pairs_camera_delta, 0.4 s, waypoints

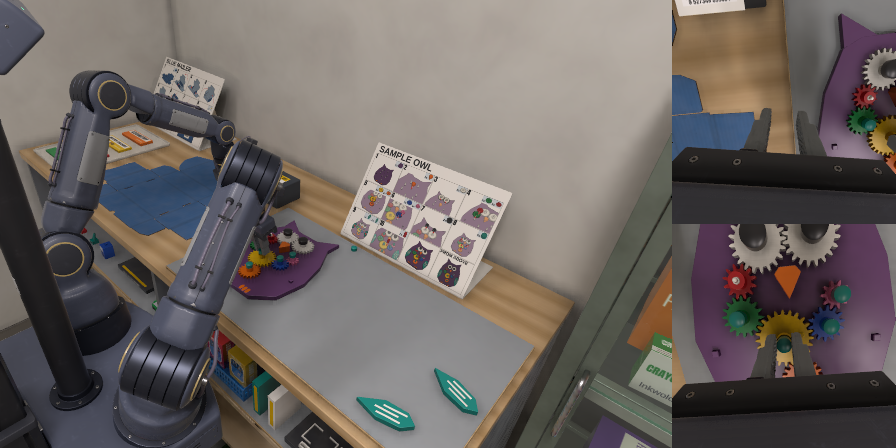R -199 64 1224, 8 74 67, 75 40 -53, 17. L -286 -78 1341, 10 76 65, 61 46 -64, 29. Base. Camera 799, 7 -83 -55

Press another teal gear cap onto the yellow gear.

R: position x=+0 y=+10 z=+6 grip=-17 | L: position x=+0 y=+0 z=+0 | base forward=+0 left=+0 turn_left=+0.0
